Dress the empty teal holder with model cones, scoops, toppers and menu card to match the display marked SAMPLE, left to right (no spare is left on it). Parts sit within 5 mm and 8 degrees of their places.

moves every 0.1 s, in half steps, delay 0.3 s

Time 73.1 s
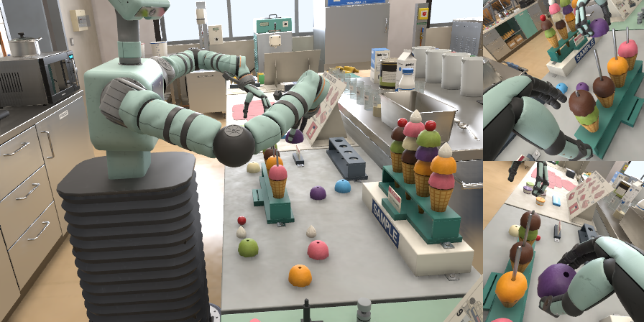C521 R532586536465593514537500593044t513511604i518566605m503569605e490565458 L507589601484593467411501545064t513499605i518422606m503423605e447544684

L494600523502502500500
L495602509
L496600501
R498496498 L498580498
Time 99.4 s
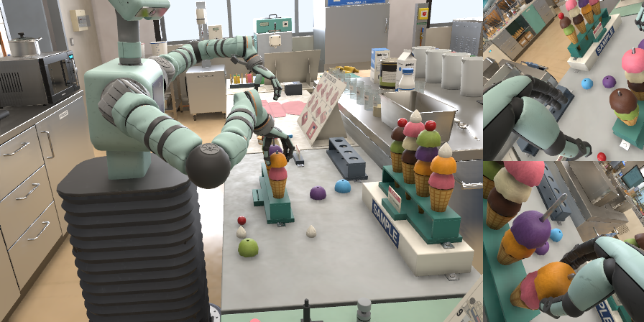C521 R519603524500600500586500550046t512510604i517568605m504568605e476572442 L518574609491598481409500541059t513496605i518426605m504425606e451538682

R500498500500504500500t500511499i500492499m500496499
R500498500500506500500t500504500i500497500m500499500
R498498498500504500500t500499500i500501500m500501500
Rt500499500i500502500m500502500
Rt500499500i500502500m500502500
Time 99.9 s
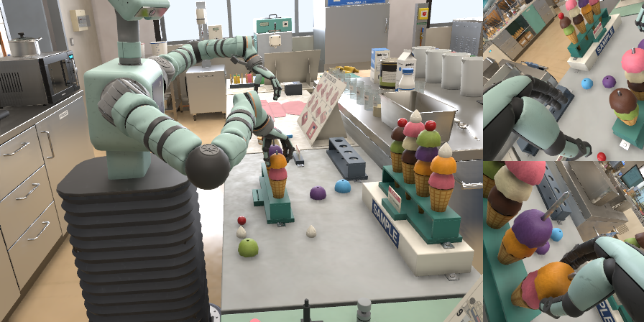C521 R519603524500600500587500549046t512509604i518568605m503568605e476573442 L518574609491598481409500541059t513496605i518426605m504425606e451538682

Rt500498500i500502500m500503500
Rt500495500i500505500m500505500
R498490500t501496500
R498454500t501498500
R498416500500498500500
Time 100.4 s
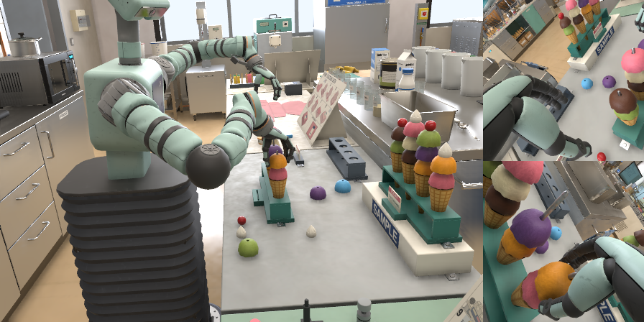C521 R519603524500600500588500548051t512507604i518570606m503570605e476572443 L518574609491598481409500541059t513496605i518426605m504425606e451538682

R498396500
R499394496500500500500
R507416483500508500500
R519452465500516500500
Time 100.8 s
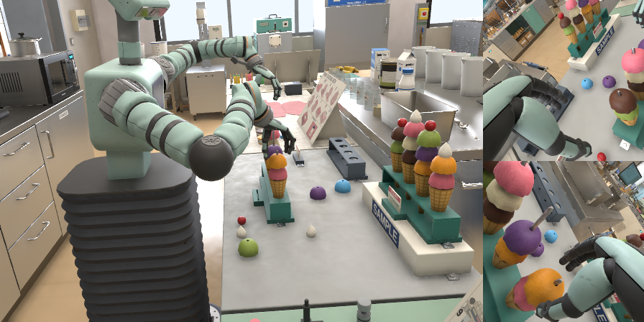C521 R519594524500600500588500548058t513504604i518574606m503574605e479566442 L518574609491598481409500541059t513496605i518426605m504425606e451538682

R525510453500520500500e481510483
R528562449500522500500e473546482
R528588449500524500500
R528592449500524500500
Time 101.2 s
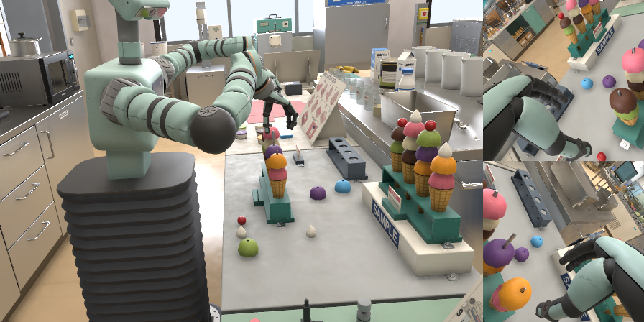C521 R521577520500600500590500543058t513504604i518575605m503574605e480553441 L518574609491598481409500541059t513496605i518426605m504425606e451538682

R527592451500522498500
R527592451500522498500
R527592451500524498500
R527592451500524498500
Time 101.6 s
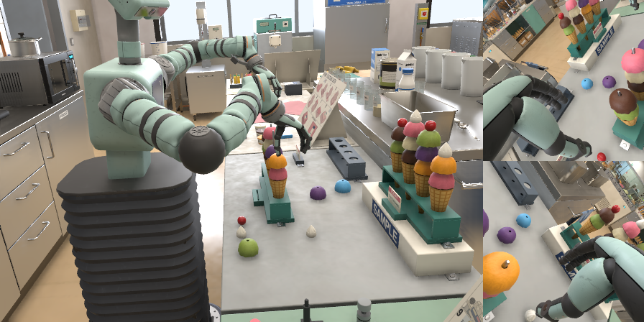C521 R528594509499600500596501527058t513504604i518575605m503574605e473563437 L518574609491598481409500541059t513496605i518426605m504425606e451538682

R523594456498520498500
R520596462498516498500
R513584478500510498500
R502566489500506498500
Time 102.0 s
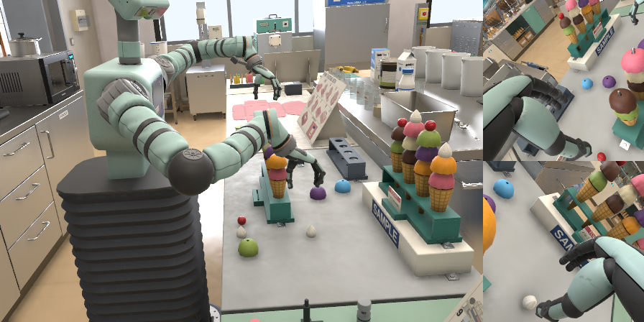C521 R535614499500600501600500510058t513504604i518575605m503574605e467573436 L518574609492598481409500541059t513496605i518426605m504425606e451538682

R497536496
R498510500
hold
hold
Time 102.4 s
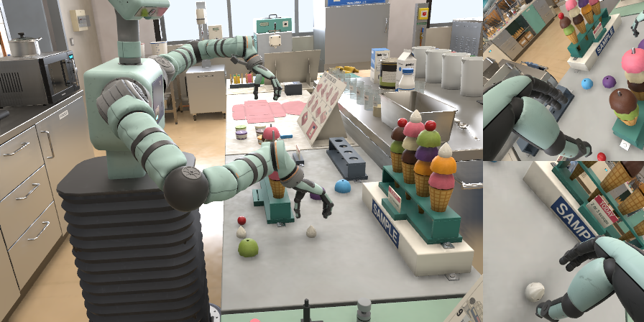C521 R538633493500600500600500501058t513504604i518575605m503574605e464582438 L518574609491598481409500541059t513496605i518426605m504425606e451538682

R498518500t500504500i500498500m500497500
R498540500t500506500i500496500m500495500
R498544498t500506500i500496500m500495500
R496536499500498500500t500505500i500496500m500495500
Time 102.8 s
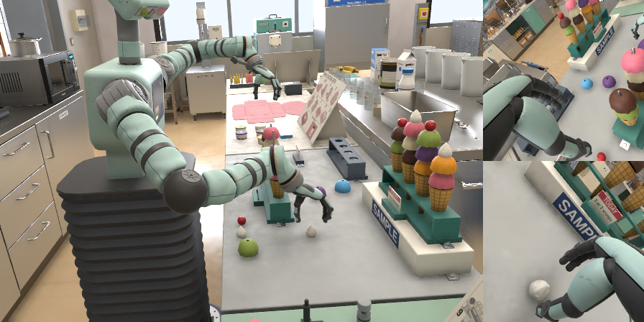C521 R538634493500600500600500501058t513504604i518575605m503574605e464583438 L518574609492598481409500541059t513496605i518426605m504425606e451538682

R496520501t500505500i500496500m500495500
Rt500504500i500495500m500495500
Rt500504500i500495500m500495500
Rt500504500i500495500m500495500
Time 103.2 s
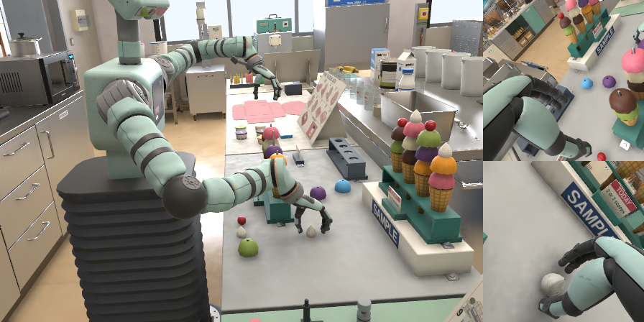C521 R538643493500600500600500501048t513510604i518570605m503569605e462588440 L518574609491598481409500541059t513496605i518426605m504425606e451538682

Rt500504500i500495500m500495500
Rt500504500i500495500m500495500
Rt500504500i500494500m500495500
Rt500504500i500494500m500495500
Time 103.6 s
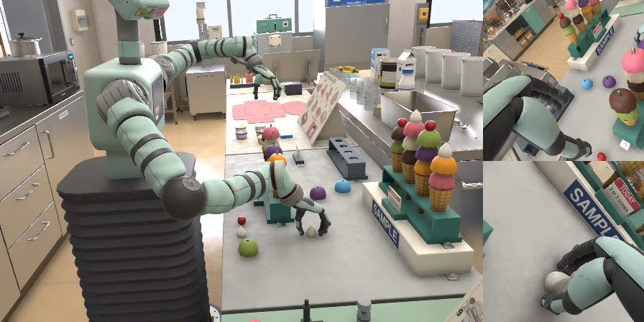C521 R538644493500600500600500502037t513514604i518565606m503563605e462588440 L518574609491598481409500541059t513496605i518426605m504425606e451538682

Rt500504500i500494500m500495500
Rt500504500i500494500m500495500
Rt499500500i500498500m500499500
Rt500506499i500496499m500499499
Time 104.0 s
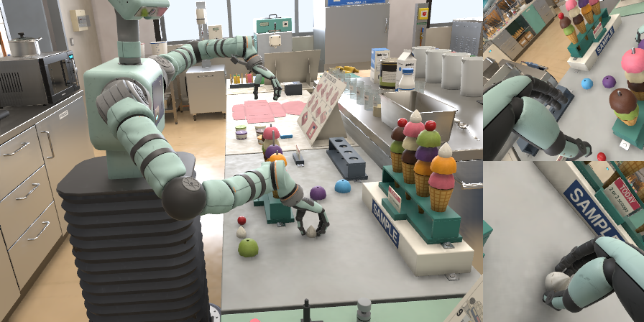C521 R538644493500600500600500502026t513519604i518558606m503557605e462588440 L518574609491598481409500541059t513496605i518426605m504425606e451538682

Rt501512497i500494497m500498498
Rt501515496i500492497m500496498
hold
R498490500i499491498m500495499
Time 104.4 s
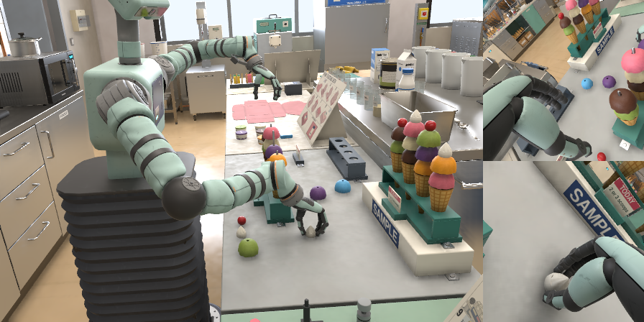C521 R538644493500600500600500502024t513519605i518555606m503555605e462588440 L518574609491598481409500541059t513496605i518426605m504425606e451538682

R498462500
R496430503
R491412509500494500500
R485404521500488500500
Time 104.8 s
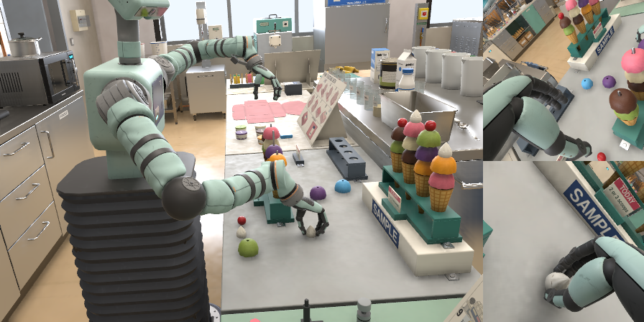C521 R538644493500600500600500502021t513521604i518554605m503555605e462588440 L518574609491598481409500541059t513496605i518426605m504425606e451538682

R479404532500482502500
R474408541500476502500
R471410545500472500500
R469412548500472500500
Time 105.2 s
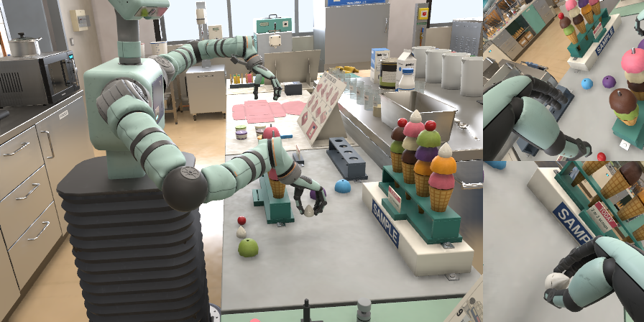C521 R536626496501600500600499506021t513521604i518554605m503555605e464580437 L518574609491598481409500541059t513496605i518426605m504425606e451538682

R469412548500472502500
R469410548500472502500
R469410548500472502500
R471418545502474502500
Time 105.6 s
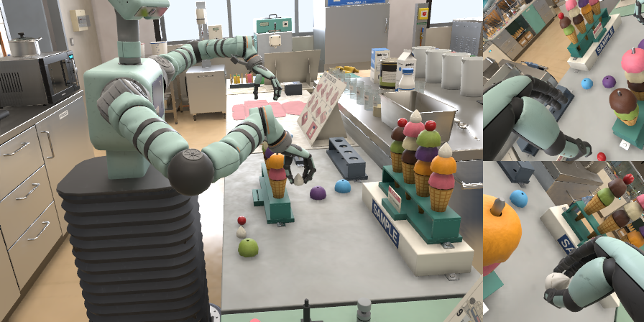C521 R530607505501600500597499525021t513521604i518554605m503555605e469571436 L518574609491598481409500541059t513496605i518426605m504425606e451538682

R475448536502478502500
R480478528500484500500
R488492514500490500500
hold
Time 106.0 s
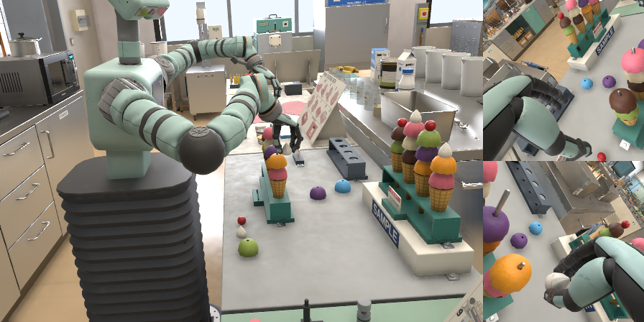C521 R524589515500600500590500544021t513521604i518554605m503555605e475561438 L518574609491598481409500541059t513496605i518426605m504425606e451538682

R498498500
hold
hold
hold
